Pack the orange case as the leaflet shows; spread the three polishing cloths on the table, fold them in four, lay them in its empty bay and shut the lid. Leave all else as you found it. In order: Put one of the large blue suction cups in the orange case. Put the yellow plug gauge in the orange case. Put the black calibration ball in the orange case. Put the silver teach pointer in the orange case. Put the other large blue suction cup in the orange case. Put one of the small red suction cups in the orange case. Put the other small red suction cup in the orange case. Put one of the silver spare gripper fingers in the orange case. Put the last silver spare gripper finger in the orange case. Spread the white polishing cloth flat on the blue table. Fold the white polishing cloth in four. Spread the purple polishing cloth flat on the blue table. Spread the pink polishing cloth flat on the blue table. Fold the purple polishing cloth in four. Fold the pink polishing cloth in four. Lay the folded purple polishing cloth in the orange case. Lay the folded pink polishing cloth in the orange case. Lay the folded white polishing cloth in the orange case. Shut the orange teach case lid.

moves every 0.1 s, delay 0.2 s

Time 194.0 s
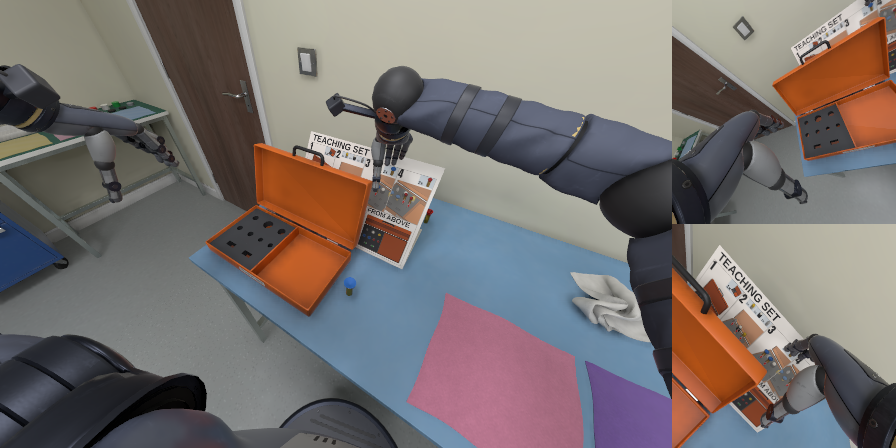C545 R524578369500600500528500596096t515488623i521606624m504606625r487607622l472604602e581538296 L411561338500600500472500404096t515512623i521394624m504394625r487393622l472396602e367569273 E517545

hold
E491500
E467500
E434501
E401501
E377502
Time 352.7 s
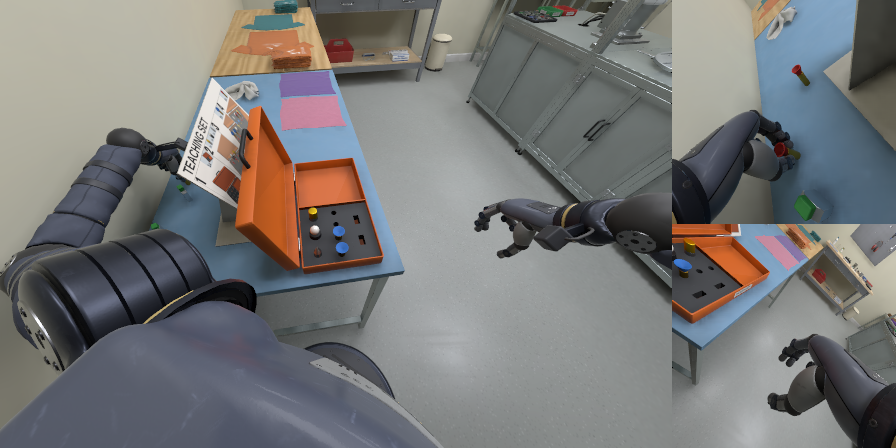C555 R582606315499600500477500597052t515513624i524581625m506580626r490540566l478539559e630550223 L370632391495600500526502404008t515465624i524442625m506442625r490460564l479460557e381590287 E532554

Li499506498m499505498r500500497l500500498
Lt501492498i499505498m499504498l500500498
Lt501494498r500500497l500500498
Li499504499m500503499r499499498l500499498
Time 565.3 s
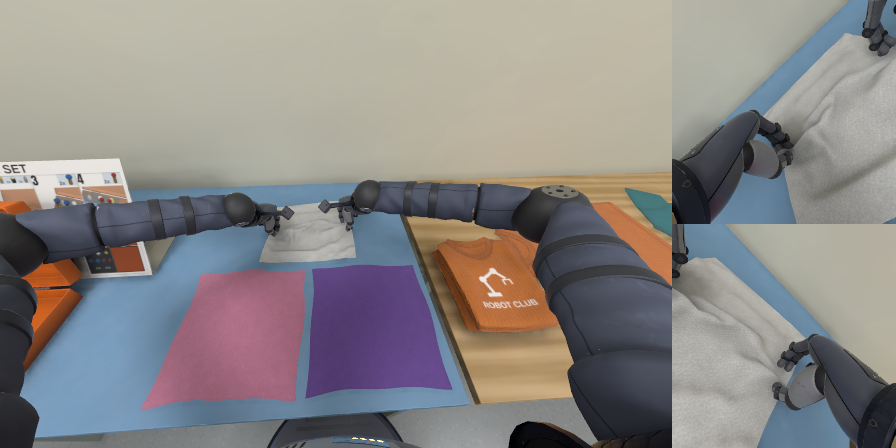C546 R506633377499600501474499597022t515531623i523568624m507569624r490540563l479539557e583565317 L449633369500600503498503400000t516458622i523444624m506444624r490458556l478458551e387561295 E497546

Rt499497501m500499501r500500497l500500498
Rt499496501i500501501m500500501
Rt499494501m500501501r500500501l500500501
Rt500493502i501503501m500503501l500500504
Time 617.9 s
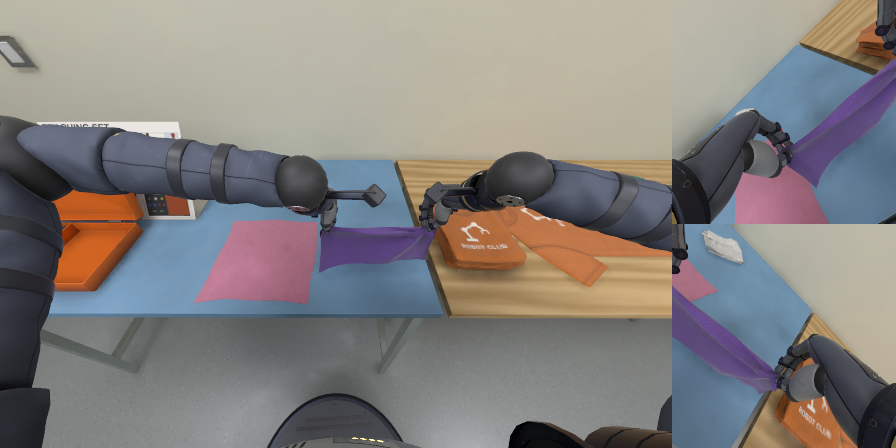C546 R552597341500600500484500599000t516542622i523557624m506556624r490543556l478542551e627553278 L493597339500600500489500401000t516456622i523443625m507444624r490457556l478458551e410536306 E497546

hold
R498509509499499500500 L497509509498500500500
R496518519497499500500 L495519518497500500500
R497522528497500500500 L495523527496500500500
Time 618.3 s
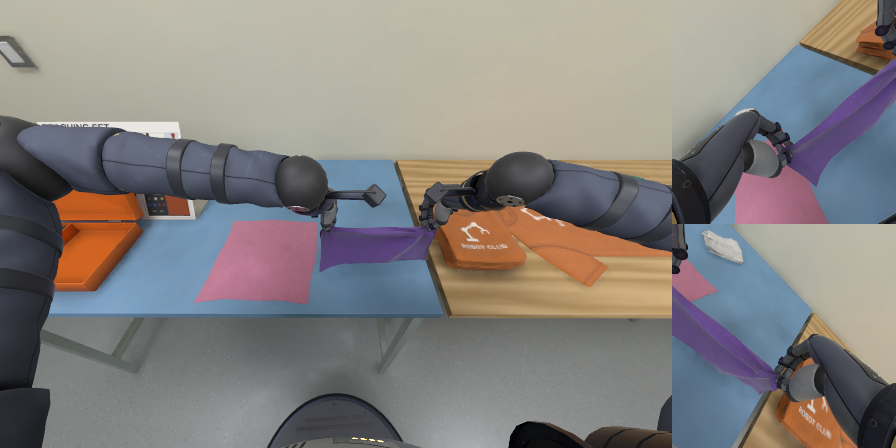C546 R552597341500600500483500599000t516542622i523557624m506556624r490543556l478542551e627553278 L493597339500600500489500401000t516456622i523443625m507444624r490457556l478458551e410536307 E497546

R498520531497500500500 L497521530497500500500e504511504
R499516531498500500500 L499516530498500500500
R500513530498500500500e487500518 L499512530498500500500
R499513529 L498513530498500500500
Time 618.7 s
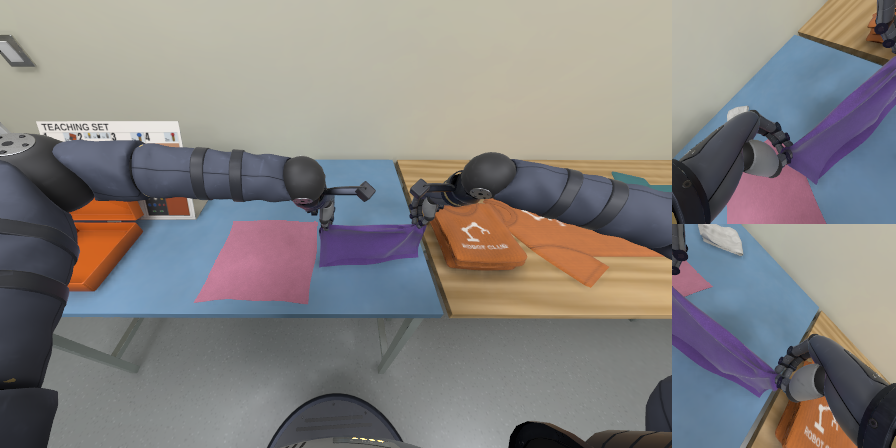C546 R550606353500600494483506598000t516542622i523557624m506556624r490543556l478542551e623555285 L491606350500600494489494401000t516456622i523443625m507444624r490457556l478458551e410542308 E497546

R499515530499500500500 L498516530498500500500
R499518529498500500500 L498518529498500500500
R499519528498500500500 L499519528
R499520527 L499521527
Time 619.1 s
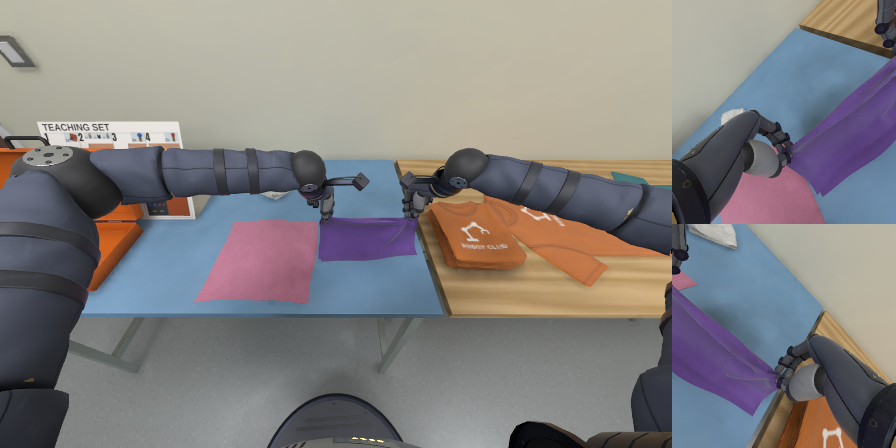C546 R550612365500600491483509598000t516542623i523557624m506556624r490543556l478542551e617556293 L491612363500600491489491401000t516456622i523443625m507444624r490457556l478458551e414547310 E497546

R499521526 L499522526500499499500e513514505
R499522524 L499522524e512514504
R499522522 L499521522e513513504
R499520519 L499519519
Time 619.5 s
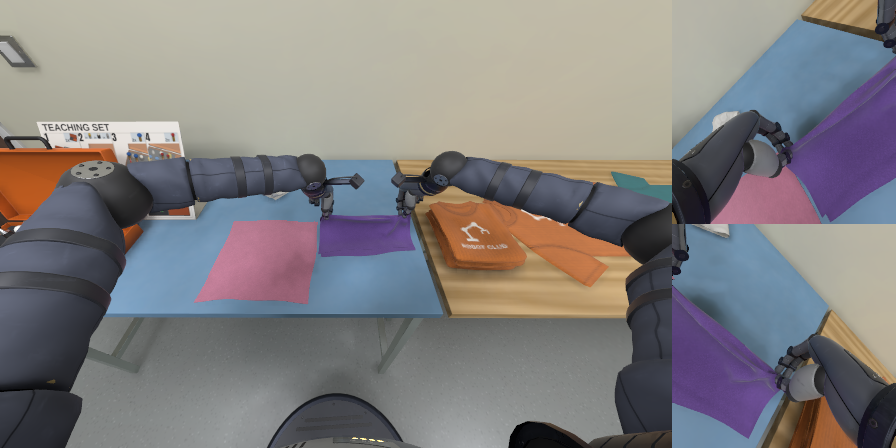C546 R549621377500599490482510598000t516542623i523557624m506556624r490543556l478542551e611560300 L490621374501599489489489401000t516456622i523443625m507444624r490457556l478458551e419553312 E497546

R500516516 L499517516
R500511512 L499512512
R500508509 L500508508t500493498
L500503504
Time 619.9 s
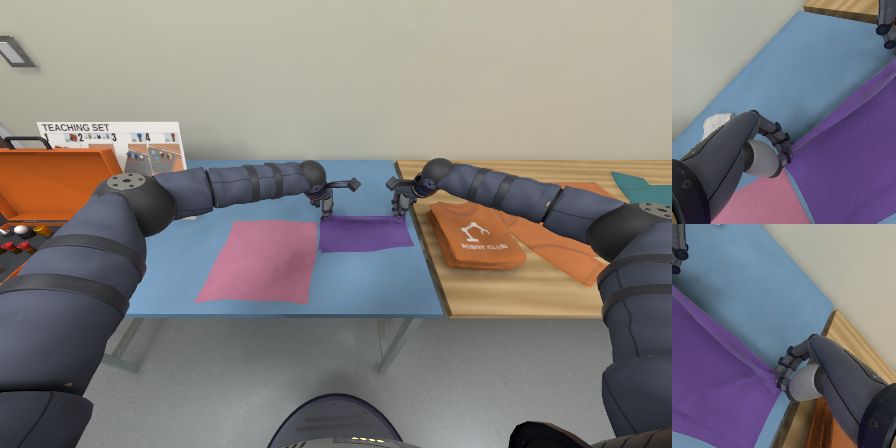C546 R549629385500599490483510598000t516542623i523557624m506556624r490543556l478542551e605564304 L490629382501599489489489401000t516456622i523443625m507444624r490457556l478458551e424559314 E497546

L500501501i499505498
Li499506498
L499500500m499505498
R500500500
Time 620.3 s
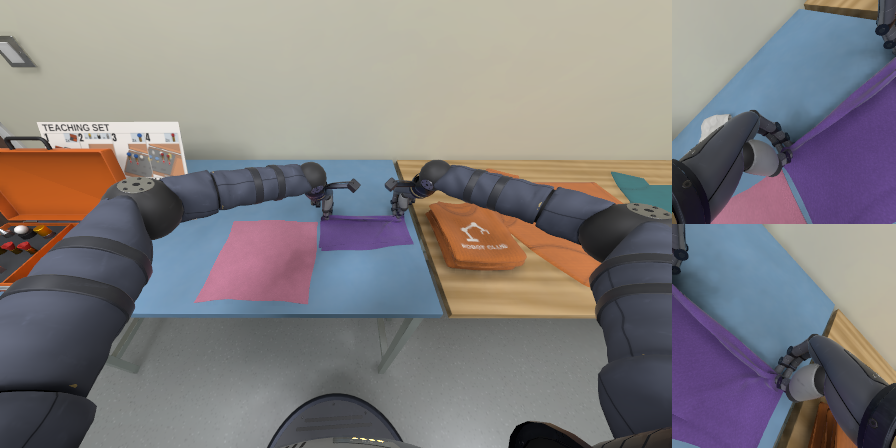C546 R549631386500600490483510598000t516542623i523557624m506556624r490543556l478542551e603565305 L490631383501599490489490401000t516456622i523443625m507444624r490457556l478458551e426561314 E497546

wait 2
R499501501499501499500t500505498i500497499m500498499r500499502l500499501 L500500501500501501500t500497499i499504499m500503499r500501502l500501501
R499501503t499496501i500502501m500503501r500498505l501498505 L500500503t499506501i500499500m500498500r500501503l501501502
R499501506501501500500t499488502i501507501m501508501r500496507 L500501506t499514502i500493500m500492501r500502508l501502507
R500501507502500500500i501506501m501506501r500498507l500499504 L500501507502500500500t499512502i501496500m500494501r500502507l500502505
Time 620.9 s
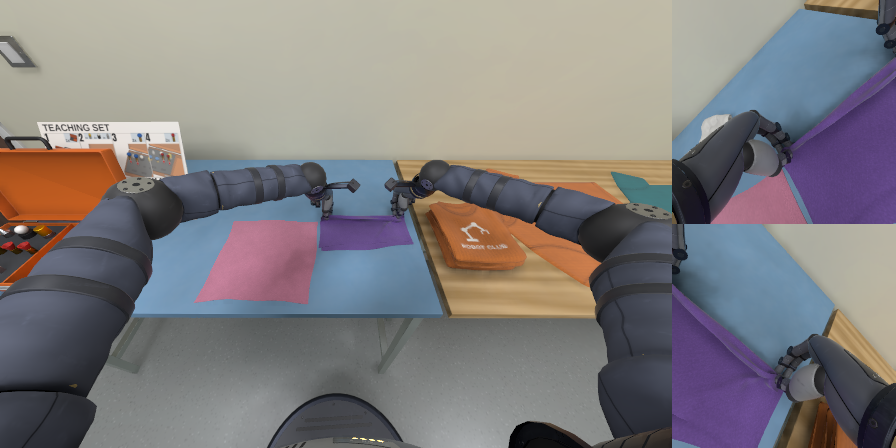C546 R549631386500599490483510598000t516542623i523557624m506556624r490543556l478542551e603565306 L490631384500599490489490401000t516456622i523443625m506444624r490457556l478458551e426561314 E497546

R500501507502500500500t500486501i500510500m500510501 L500500507503500500500t500515501i500490500m500489501l500501503
R499499508503500500500t500495500i500503500m500503500r500501503l500500502 L499500507503500500500t500505500i500497500m500496500r500501503l500500502
R499499509504500500500t500494500i500506500m500506500r500500502 L500499509503500500500t500507500i500493500m500493500
R499498511504500500500l500500502 L500498511504500500500
